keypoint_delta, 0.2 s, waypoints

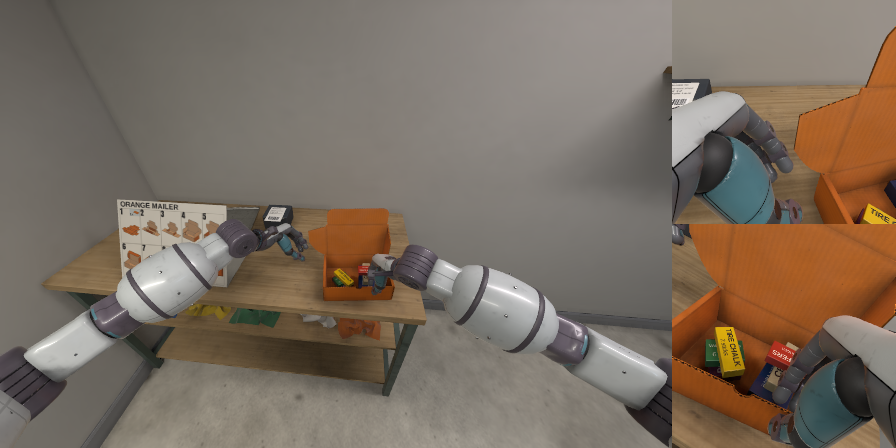R 127 614 475, -16 99 -1, -2 0 100, 13, tips 21 42 153, 30 76 154, 6 75 154. L -123 562 585, 58 82 3, 1 3 -100, 32, tips 21 -32 153, 30 -85 155, 6 -84 154. Base. Head 5 37. Camera 1533, 0 60 80, 100 0 0

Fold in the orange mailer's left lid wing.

R501506499499500508499500492t500505500i500496500m500496500 L475510545521484500517484509t500501500m500500500 B500500500
